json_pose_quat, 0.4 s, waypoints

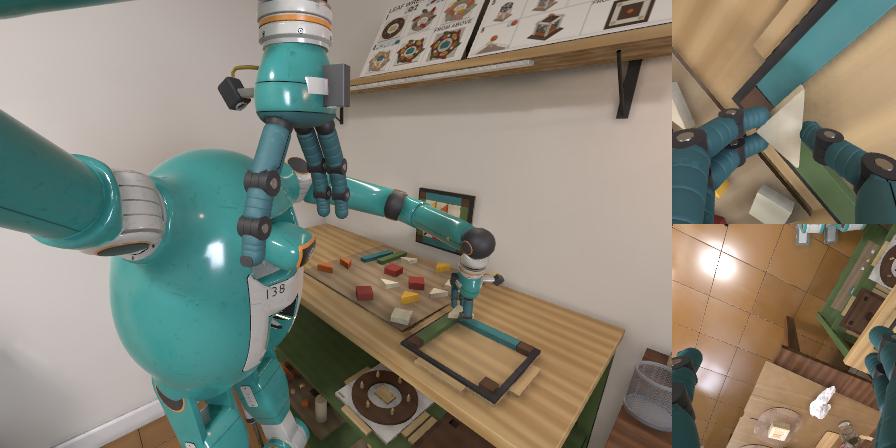R 327 -250 451, 0 0 -100, 0 100 0, 126, tips 0 -75 146, 12 74 147, -12 74 147. L 483 325 65, -8 33 -94, 27 -90 -34, 22, tips 0 20 145, 12 -19 146, -12 -19 146. Base. Camera 472 -506 534, -38 88 -28, 92 39 0
{"right": {"position": [0.327, -0.250, 0.451], "rotation": [0.001, -0.001, -1.000, 0.000], "gripper": 0.126, "thumb": [0.000, -0.075, 0.146], "index": [0.012, 0.074, 0.147], "middle": [-0.012, 0.074, 0.147]}, "left": {"position": [0.483, 0.325, 0.065], "rotation": [0.172, -0.975, -0.140, 0.015], "gripper": 0.022, "thumb": [0.000, 0.020, 0.145], "index": [0.012, -0.019, 0.146], "middle": [-0.012, -0.019, 0.146]}, "base": [0.000, 0.000, 0.000]}

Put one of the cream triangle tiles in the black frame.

{"left": {"position": [0.488, 0.322, 0.064], "rotation": [0.171, -0.976, -0.135, 0.011], "gripper": 0.008, "thumb": [0.000, 0.012, 0.142], "index": [0.012, -0.012, 0.144], "middle": [-0.012, -0.014, 0.145]}}
